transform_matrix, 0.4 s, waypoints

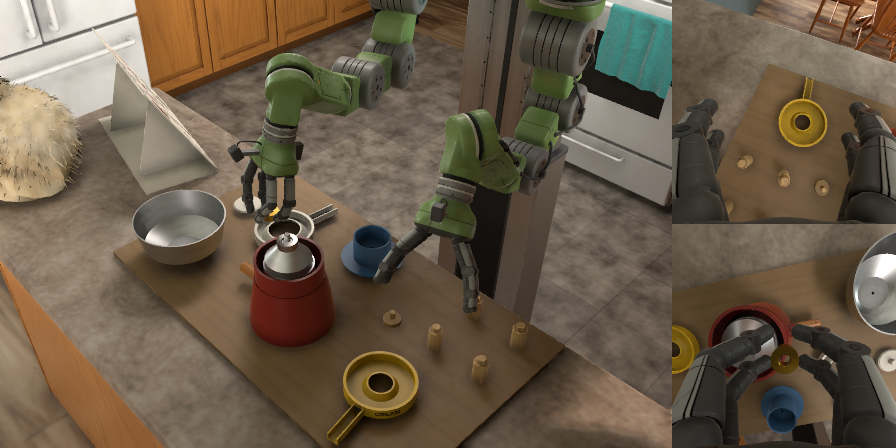R 620 -29 240, 27 -6 -96, -19 -98 0, 17, tips 18 -17 146, 18 15 145, -18 22 146, -18 -21 146. L 572 320 246, 61 21 -77, 34 -94 0, 126, tips 18 74 147, 18 -75 146, -18 -75 146, -18 74 146. Base. Camera 1249 840 1057, -53 -57 -63, -72 69 -1
right matrix: 0.943 -0.190 0.271 0.620 -0.182 -0.982 -0.057 -0.029 0.277 0.004 -0.961 0.240; gripper: 0.017; thumb: 0.018 -0.017 0.146; index: 0.018 0.015 0.145; middle: -0.018 0.022 0.146; ring: -0.018 -0.021 0.146
left matrix: 0.722 0.335 0.606 0.572 0.258 -0.942 0.214 0.320 0.642 0.002 -0.767 0.246; gripper: 0.126; thumb: 0.018 0.074 0.147; index: 0.018 -0.075 0.146; middle: -0.018 -0.075 0.146; ring: -0.018 0.074 0.146
base: 0.000 0.000 0.000

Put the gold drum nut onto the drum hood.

right matrix: 0.934 0.236 0.267 0.633 0.227 -0.972 0.067 0.032 0.275 -0.003 -0.961 0.263; gripper: 0.016; thumb: 0.019 -0.017 0.146; middle: -0.018 0.017 0.145; ring: -0.018 -0.016 0.145
left matrix: 0.722 0.335 0.605 0.573 0.258 -0.942 0.213 0.321 0.642 0.002 -0.767 0.246; thumb: 0.018 0.073 0.147; index: 0.018 -0.074 0.146; middle: -0.018 -0.074 0.146
